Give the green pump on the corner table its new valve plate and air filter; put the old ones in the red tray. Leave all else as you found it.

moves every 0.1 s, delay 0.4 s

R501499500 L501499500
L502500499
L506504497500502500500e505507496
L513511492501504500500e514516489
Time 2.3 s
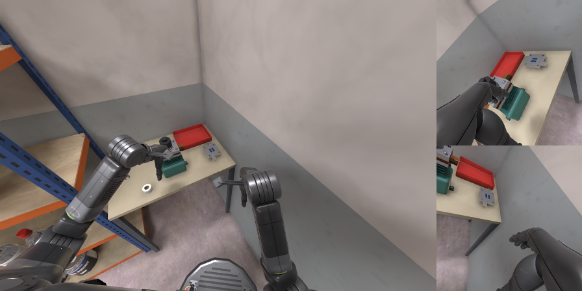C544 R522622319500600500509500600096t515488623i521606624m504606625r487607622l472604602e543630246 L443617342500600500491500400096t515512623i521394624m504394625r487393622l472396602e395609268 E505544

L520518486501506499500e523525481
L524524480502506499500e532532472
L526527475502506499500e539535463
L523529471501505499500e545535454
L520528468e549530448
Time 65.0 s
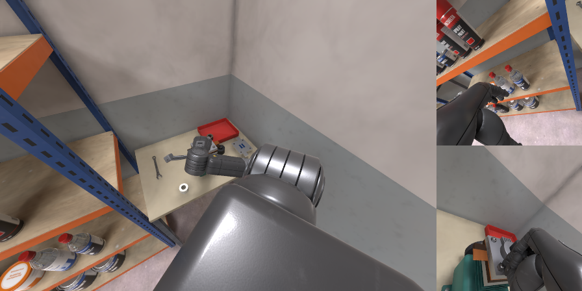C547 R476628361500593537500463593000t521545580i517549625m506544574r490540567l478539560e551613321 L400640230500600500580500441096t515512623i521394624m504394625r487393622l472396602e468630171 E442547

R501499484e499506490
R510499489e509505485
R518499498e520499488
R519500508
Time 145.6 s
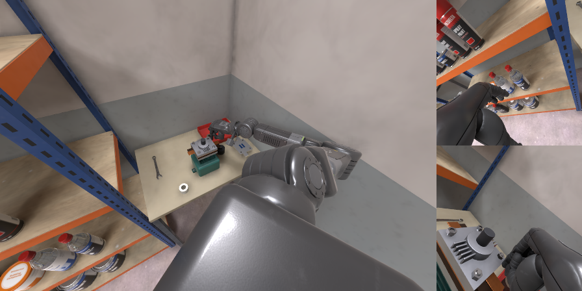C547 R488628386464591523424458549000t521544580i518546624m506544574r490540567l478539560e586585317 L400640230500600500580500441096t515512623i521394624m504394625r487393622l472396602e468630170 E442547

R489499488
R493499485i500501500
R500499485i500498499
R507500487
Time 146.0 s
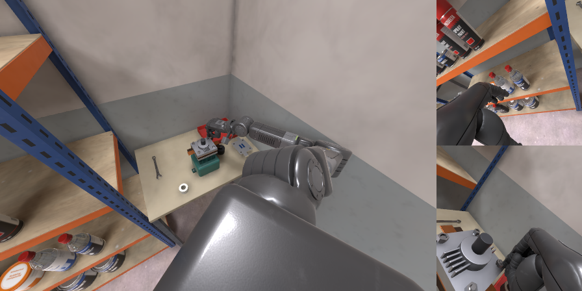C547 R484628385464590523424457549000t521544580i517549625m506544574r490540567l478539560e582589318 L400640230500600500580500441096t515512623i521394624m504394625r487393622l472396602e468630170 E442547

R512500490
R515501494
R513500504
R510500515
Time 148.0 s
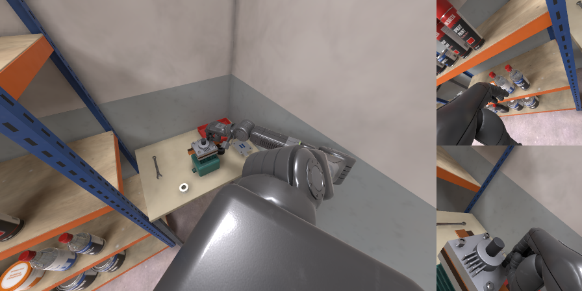C547 R487628380464591523424458549000t521544580i517547624m506544574r490540567l478539560e586589313 L400640230500600500580500441096t515512623i521394624m504394625r487393622l472396602e468630170 E442547

R487499509
R486499501
R486498495
R487499493
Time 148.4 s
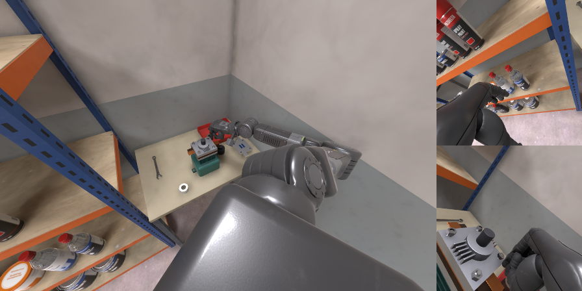C547 R489628386464591523424458549000t521544580i517547624m506544574r490540567l478539560e585586317 L400640230500600500580500441096t515512623i521394624m504394625r487393622l472396602e468630170 E442547

R489500489
R494500486
R501500485
R507500487
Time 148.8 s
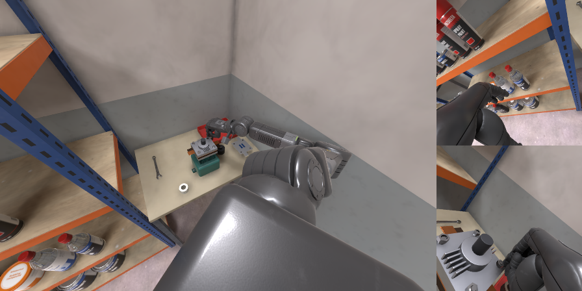C547 R484627386464590523424457549000t521545580i517549625m506544574r490540567l478539560e582589318 L400639230500600500580500441096t515512623i521394624m504394625r487393622l472396602e468630170 E442547

R512500489i501496499
R515500493
R515500504
R511500515i500501500
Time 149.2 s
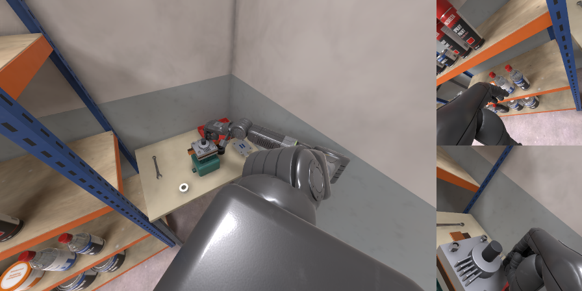C547 R484627381464590523424457549000t521545580i517550625m506544574r490540567l478539560e584591315 L400640230500600500580500441096t515512623i521394624m504394625r487393622l472396602e469630170 E442547

R501499520
R493499518
R491499510
R495499504
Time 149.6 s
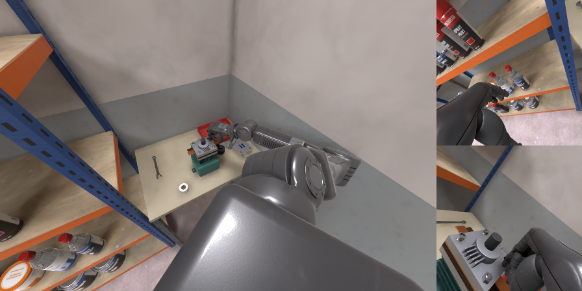C547 R490628382464591523424457549000t521545580i518547624m506544574r490540567l478539560e587587314 L400639231500600500580500441096t515512623i521394624m504394625r487393622l472396602e468630171 E442547

Ri499502501
hold
hold
hold
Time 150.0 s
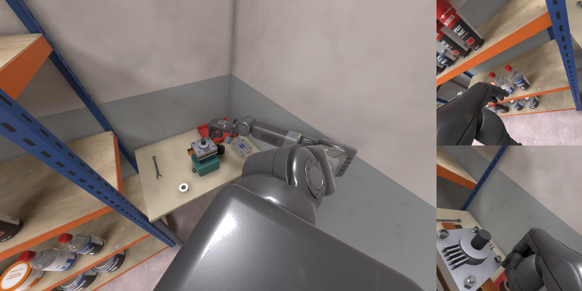C547 R488628387464591523424458549000t521544580i518546624m506544574r490540567l478539560e585585318 L400640230500600500580500441096t515512623i521394624m504394625r487393622l472396602e468630170 E442547

R498500500
R494500499
R489500497
R486499495
R486500492
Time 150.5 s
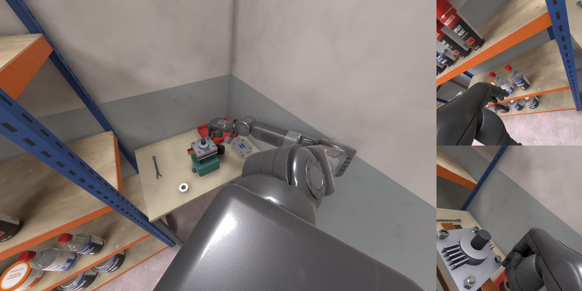C547 R488628387464591523424458549000t521545580i517548625m506544574r490540567l478539560e585586318 L400640230500600500580500441096t515512623i521394624m504394625r487393622l472396602e468630170 E442547

R490500489
R495499487
R502499487
R507499489i501496499
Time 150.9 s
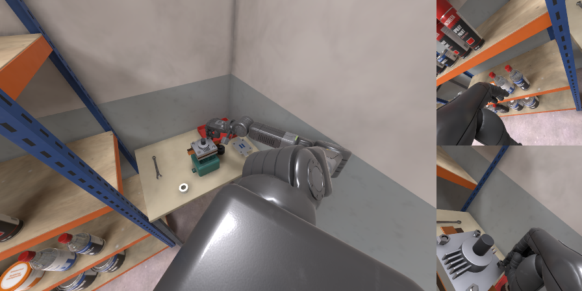C547 R484628386464591523424457549000t521545580i517551625m506544574r490540567l478539560e583589318 L400640230500600500580500441096t515512623i521394624m504394625r487393622l472396602e468630170 E442547

R511500490i501496499
R514500494i501495498
R514500504i500497499
R511500515i500499500
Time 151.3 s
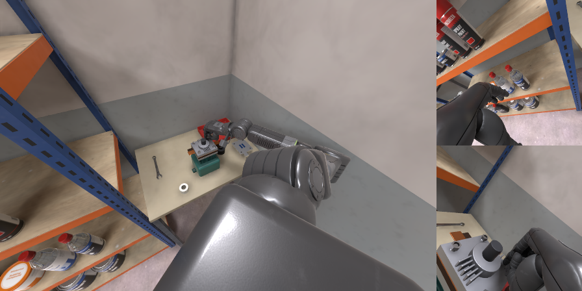C547 R484628381464591523424458549000t521545580i517550625m506544574r490540567l478539560e584591315 L400640230500600500580500441096t515512623i521394624m504394625r487393622l472396602e469630170 E442547

R502499520i500502501
R492499518
R487499509
R486499501
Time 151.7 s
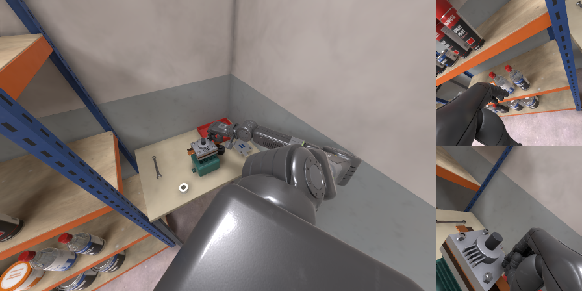C547 R489628382464591523424458549000t521545580i517546624m506544574r490540567l478539560e587586314 L400640231500600500580500441096t515512623i521394624m504394625r487393622l472396602e468630171 E442547

R486499495
R486499492
R489499488
R494499486i500497499
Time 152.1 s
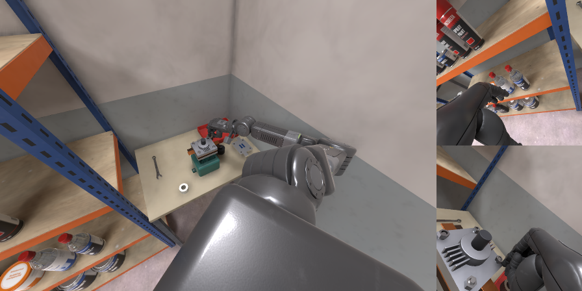C547 R487628386465591523424458549000t521545580i518548625m506544574r490540567l478539560e584586318 L400640230500600500580500441096t515512623i521394624m504394625r487393622l472396602e468630170 E442547

R501499486
R507500489i500496499
R512500490i500496499
R514500494
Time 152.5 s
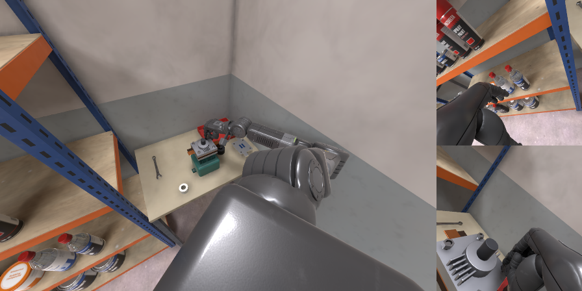C547 R483628383464591523424457549000t521545580i517551626m506544574r490540567l478539560e583590317 L400640230500600500580500441096t515512623i521394624m504394625r487393622l472396602e469630170 E442547

R515500504
R511499515i500501500e506477512
R502499521
R492499518i500502501
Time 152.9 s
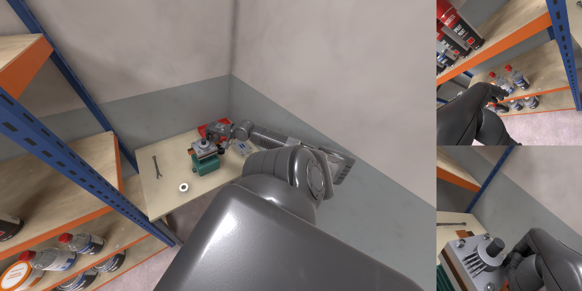C547 R487628380464591523424458549000t521545580i517546624m506544574r490540567l478539560e586589313 L400640230500600500580500441096t515512623i521394624m504394625r487393622l472396602e469630170 E442547

R486499509i500499500
R486499501i500499500
R486499495i499500500
R487499492i500502501
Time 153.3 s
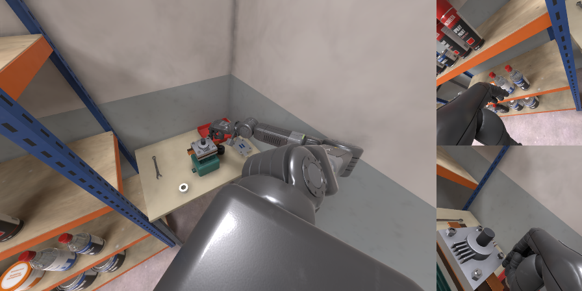C547 R489628386464591523424458549000t521545580i517548624m506544574r490540567l478539560e586583318 L400640230500600500580500441096t515512623i521394624m504394625r487393622l472396602e468630170 E442547

R489499488
R494499486
R501500486i500497499
R507500488i500496499
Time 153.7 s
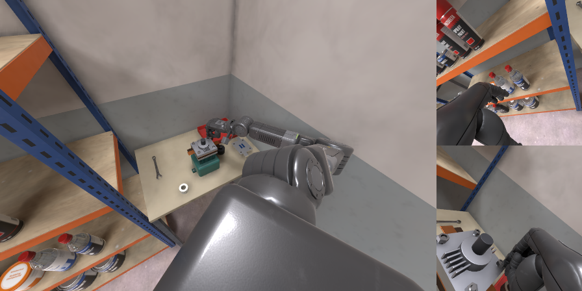C547 R484628386464591523424457549000t521545580i517550625m506544574r490540567l478539560e583587319 L400640230500600500580500441096t515512623i521394624m504394625r487393622l472396602e468630170 E442547

R512500490i500497499
R515500493i501496499
R514500504i500498499
R511500515i500501500e504486507
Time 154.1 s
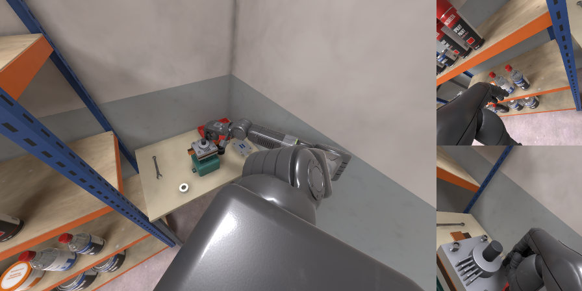C547 R485628381464591523424458549000t521545580i517549625m506544574r490540567l478539560e584589316 L400640230500600500580500441096t515512623i521394624m504394625r487393622l472396602e469630170 E442547

R501499521e496495512
R492499518i500502501e491503512
R486498509
R486499501
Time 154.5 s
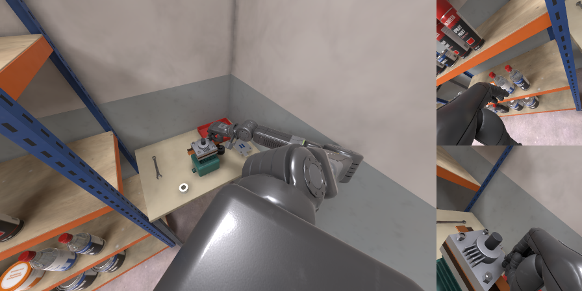C547 R490628383464591523424458549000t521544580i518546624m506544574r490540567l478539560e587585315 L400640231500600500580500441096t515512623i521394624m504394625r487393622l472396602e468630171 E442547

R486498495
R487499492
R489499488
R494500486i500498499
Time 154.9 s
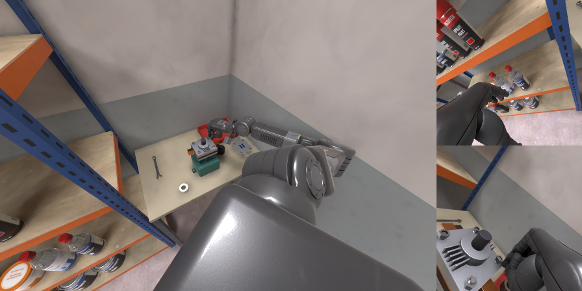C547 R486628387465591523424458549000t521544580i518547624m506544574r490540567l478539560e584587318 L400640230500600500580500441096t515512623i521394624m504394625r487393622l472396602e469630170 E442547

R501500486i500497499
R507500488i500496499
R512500490
R515500493i500498499
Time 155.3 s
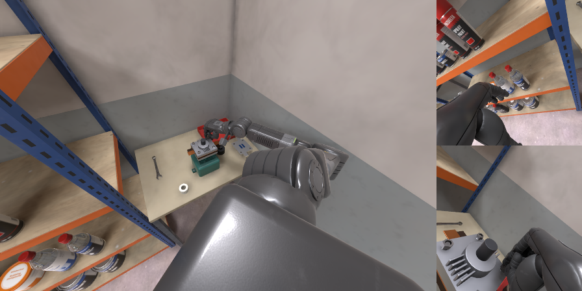C547 R483628383464591523424458549000t521545580i517549625m506544574r490540567l478539560e583591317 L400640230500600500580500441096t515512623i521394624m504394625r487393622l472396602e469630170 E442547

R514499504i500499500
R511499515
R501499521
R493499518i500501500
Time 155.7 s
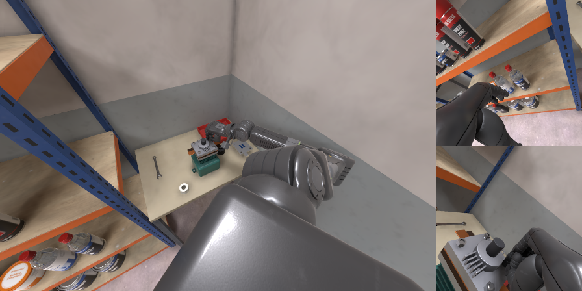C547 R488628380464591523424458549000t521545580i517546624m506544574r490540567l478539560e586590313 L400640230500600500580500441096t515512623i521394624m504394625r487393622l472396602e468630170 E442547

R487499509
R486499501
R486499495
R487499492i499503501
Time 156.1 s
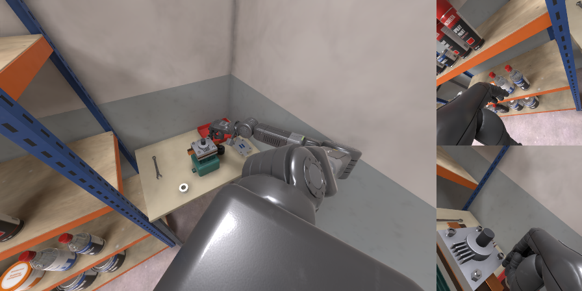C547 R489628386464591523424458549000t521545580i517547624m506544574r490540567l478539560e586585317 L400640230500600500580500441096t515512623i521394624m504394625r487393622l472396602e468630170 E442547

R490499489i499503501
R494499487i501496499
R501499487
R507499490
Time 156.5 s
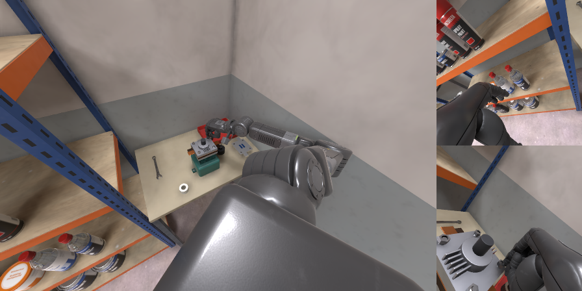C547 R484628385464591523424458549000t521545580i517551625m506544574r490540567l478539560e583588318 L400640230500600500580500441096t515512623i521394624m504394625r487393622l472396602e468630170 E442547

R511500491i501495498
R514500494i500497499
R514500503i500497499
R511499515i500499500
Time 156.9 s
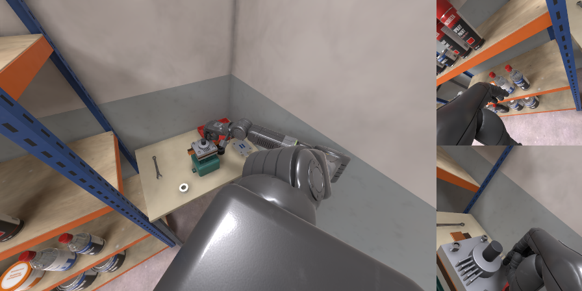C547 R484628381465591523424458549000t521545580i517549625m506544574r490540567l478539560e584591315 L400640230500600500580500441096t515512623i521394624m504394625r487393622l472396602e469630170 E442547

R501499520i500501501
R493499518
R491499510
hold
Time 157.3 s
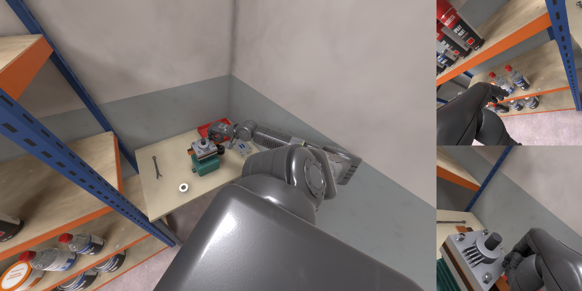C547 R490628382464591523424457549000t521545580i518546624m506544574r490540567l478539560e587586314 L400640231500600500580500441096t515512623i521394624m504394625r487393622l472396602e468630171 E442547

hold
hold
hold
hold
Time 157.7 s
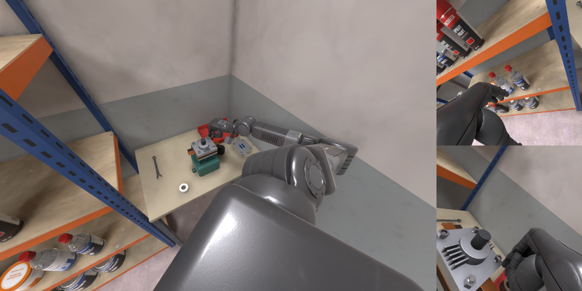C547 R488628387464591523424458549000t521544580i518546624m506544574r490540567l478539560e585584319 L400640230500600500580500441096t515512623i521394624m504394625r487393622l472396602e469630170 E442547

R497499500
R493499499
R489499497
R487499495
R486499493
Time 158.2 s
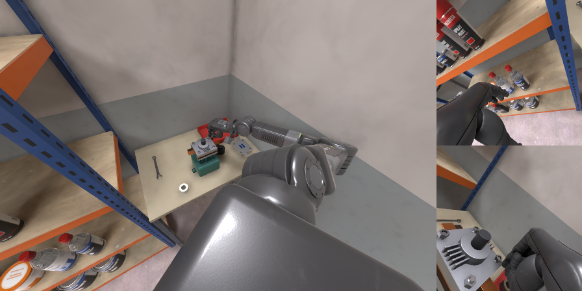C547 R488628387464591523424458549000t521544580i518546624m506544574r490540567l478539560e585584319 L400640230500600500580500441096t515512623i521394624m504394625r487393622l472396602e468630170 E442547

R488499488i499502501
R493500485
R501500485
R507500488
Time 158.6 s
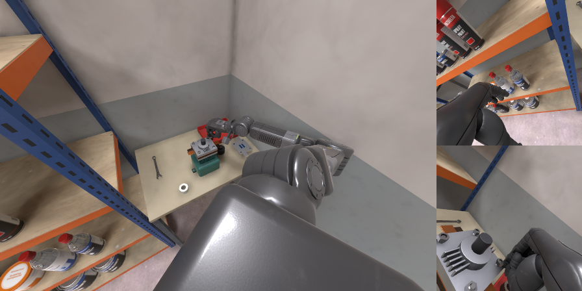C547 R485628386465590524424457549000t521544580i517548624m506544574r490540567l478539560e583588319 L400640230500600500580500441096t515512623i521394624m504394625r487393622l472396602e468630170 E442547

R512500491
R514500494
R514499505
R512499516i500497499
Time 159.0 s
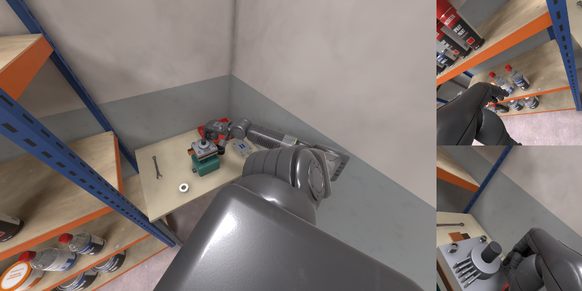C547 R484628381464591523424458549000t521545580i517550625m506544574r490540567l478539560e584590315 L400640230500600500580500441096t515512623i521394624m504394625r487393622l472396602e469630170 E442547

R502499521e497494512
R492499518i500499500e491505511
R486498509
R485499501
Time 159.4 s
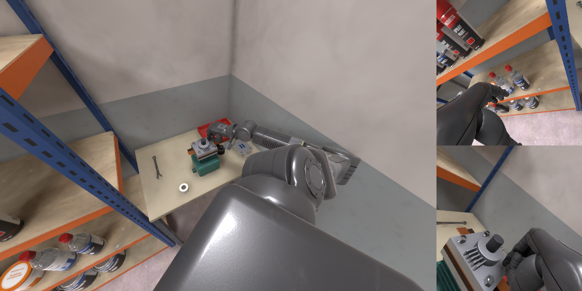C547 R489628381464591523424457549000t521545580i517549625m506544574r490540567l478539560e587585315 L400640231500600500580500441096t515512623i521394624m504394625r487393622l472396602e468630171 E442547

R486499495
R487499493
R489499488i500501500
R494500486
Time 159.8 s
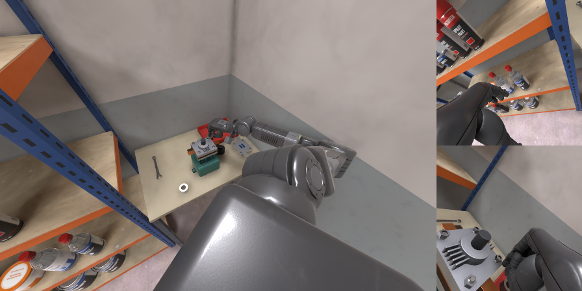C547 R486628387464591523424458549000t521545580i517547624m506544574r490540567l478539560e584587318 L400640230500600500580500441096t515512623i521394624m504394625r487393622l472396602e468630170 E442547

R501500485
R507500488i500499500
R512500490
R514500494i500501500
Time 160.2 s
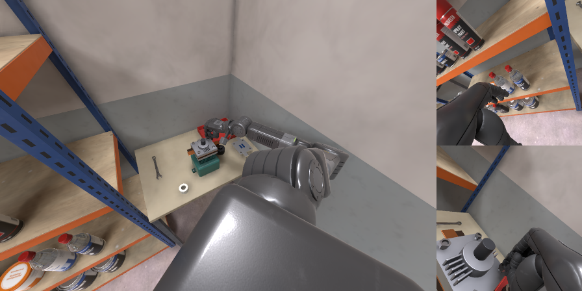C547 R483627384464590523424457549000t521545580i517550625m506544574r490540567l478539560e582591316 L400640230500600500580500441096t515512623i521394624m504394625r487393622l472396602e468630170 E442547

R513500504
R510499515
R502499520i500499500
R493499518i500498500
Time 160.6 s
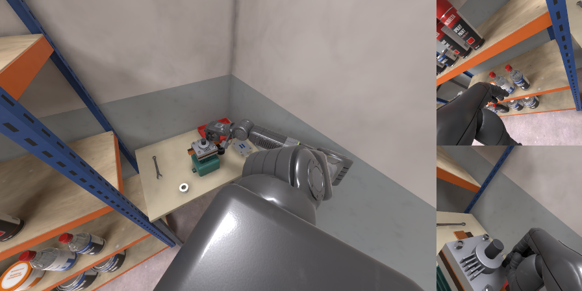C547 R486628380464591523424458549000t521544580i517548625m506544574r490540567l478539560e586590313 L400640230500600500580500441096t515512623i521394624m504394625r487393622l472396602e469630171 E442547

R487499509i500499500
R485499501i500501500
R486499495
R487499492
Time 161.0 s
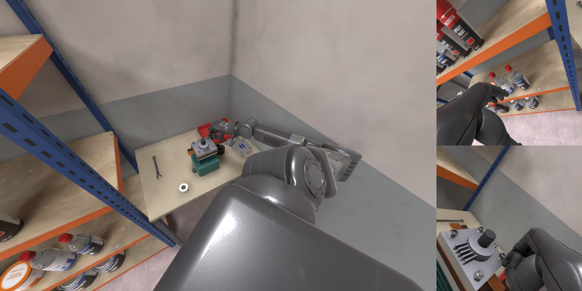C547 R489628385464591523424458549000t521545580i517547624m506544574r490540567l478539560e586585317 L400640230500600500580500441096t515512623i521394624m504394625r487393622l472396602e468630170 E442547

R490499488i500502501
R495500486
R502500486
R507500489i500498499
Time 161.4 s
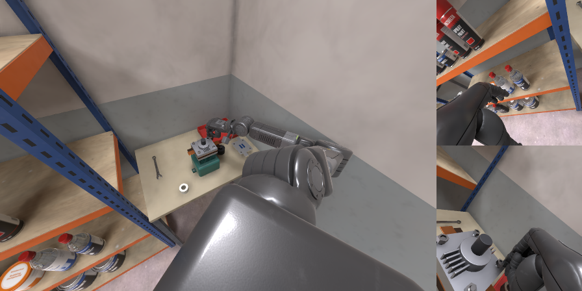C547 R485627386464590523424457549000t521544580i517548625m506544574r490540567l478539560e583589318 L400640230500600500580500441096t515512623i521394624m504394625r487393622l472396602e468630170 E442547

R511500490
R513500494i500498499
R513499504i500501501
R511499515
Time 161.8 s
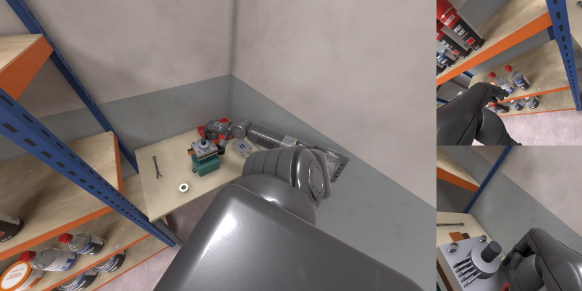C547 R484627382464591523424458549000t521545580i517550625m506544574r490540567l478539560e584591315 L400640230500600500580500441096t515512623i521394624m504394625r487393622l472396602e469630170 E442547

R502499520
R493499518
R486499510
R485499501
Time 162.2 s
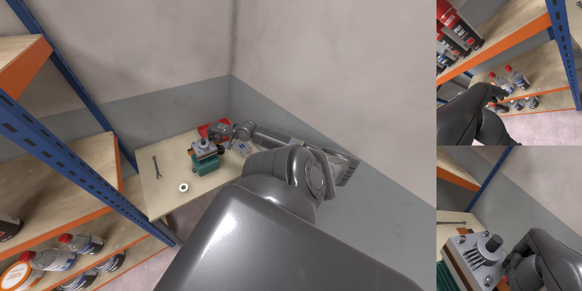C547 R489627381464591523424457549000t521544580i518546624m506544574r490540567l478539560e587586314 L400640230500600500580500441096t515512623i521394624m504394625r487393622l472396602e468630171 E442547

R486500495
R487499492i499501500
R491499489i499501500
R495499487
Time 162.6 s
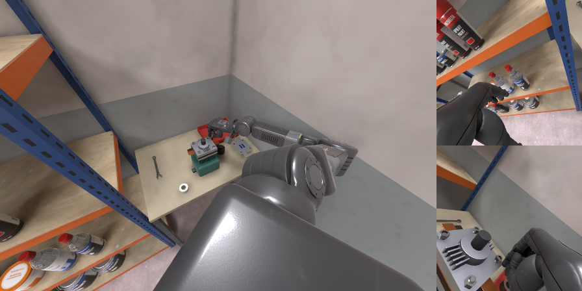C547 R487628387465591523424458549000t521545580i518547624m506544574r490540567l478539560e584586319 L400640230500600500580500441096t515512623i521394624m504394625r487393622l472396602e468630170 E442547

R501499488i500501501
R506499490
R511500491i500499500e511492490
R514500493e512489491
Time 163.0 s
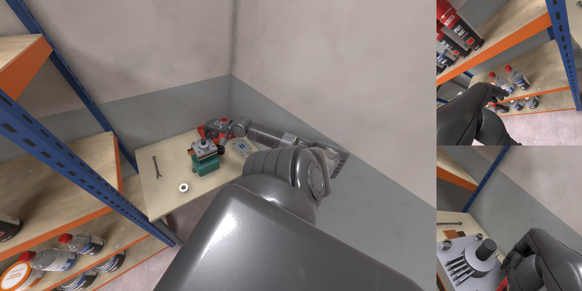C547 R483627384464591523424458549000t521545580i517551625m506544574r490540567l478539560e583590317 L400640230500600500580500441096t515512623i521394624m504394625r487393622l472396602e469630170 E442547

R514500504i500495499
R511499516i501494498e504487507
R502499521i501497499e496497511
R493499517
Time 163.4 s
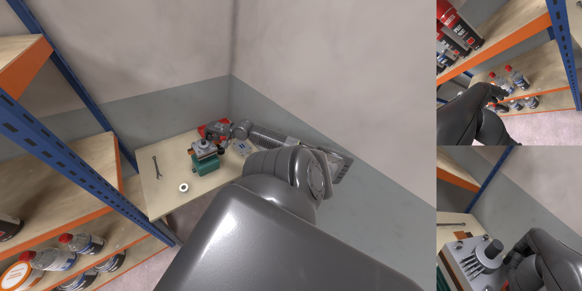C547 R486628380464591523424457549000t521545580i517552626m506544574r490540567l478539560e586589313 L400640230500600500580500441096t515512623i521394624m504394625r487393622l472396602e469630170 E442547

R491499509
hold
hold
hold
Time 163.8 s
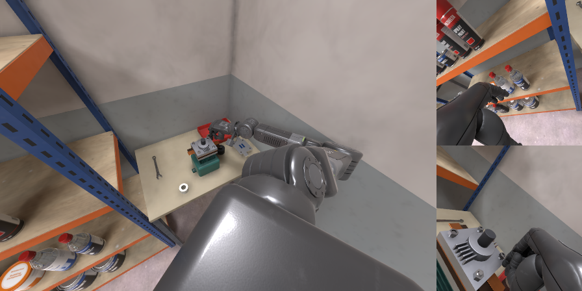C547 R489627385464591523424458549000t521545580i518547624m506544574r490540567l478539560e585586317 L400640230500600500580500441096t515512623i521394624m504394625r487393622l472396602e468630170 E442547

hold
hold
Re494517491
Re487534483
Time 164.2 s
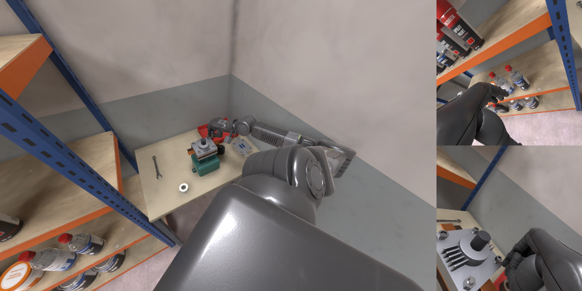C547 R488627387464591523424458549000t521545580i518548624m506544574r490540567l478539560e585586318 L400640230500600500580500441096t515512623i521394624m504394625r487393622l472396602e468630170 E442547

Re479546477
Re474545478
Re469544479
Re465541480
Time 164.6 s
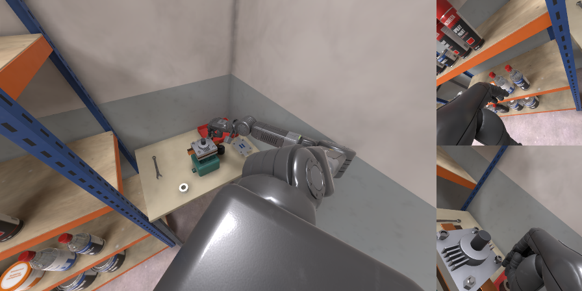C547 R488627387465591523424458549000t521545580i518548624m506544574r490540567l478539560e583593314 L400640230500600500580500441096t515512623i521394624m504394625r487393622l472396602e468630170 E442547

Re461538482
Re456535484
Re453532486
Re455526489
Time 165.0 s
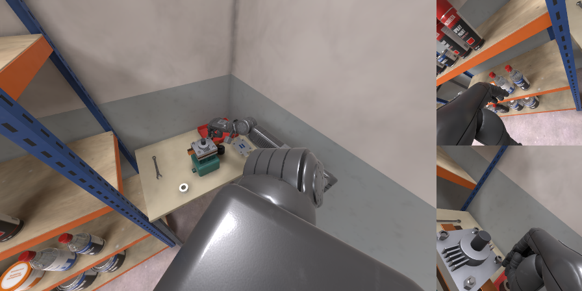C547 R488627387464591523424457549000t521545580i518548624m506544574r490540567l478539560e572609306 L400640230500600500580500441096t515512623i521394624m504394625r487393622l472396602e468630170 E442547

hold
hold
hold
R500493498
